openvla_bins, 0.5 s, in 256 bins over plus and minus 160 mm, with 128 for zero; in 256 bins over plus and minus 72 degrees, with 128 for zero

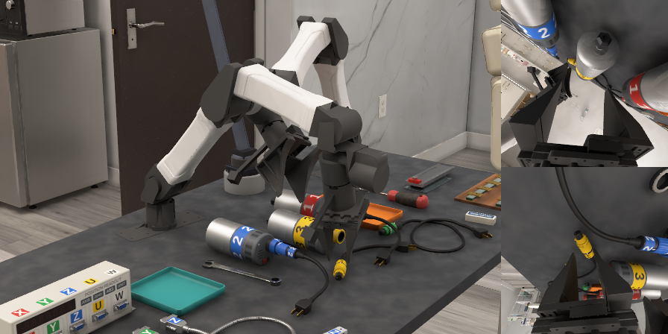R 164 164 1548, 15 83 53, -93 -6 36, 33. L 79 57 1721, 41 75 -52, 63 18 75, 75. Camera 661, -1 -95 -30

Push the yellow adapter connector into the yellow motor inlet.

129 133 129 129 126 128 113 129 135 132 129 129 128 255
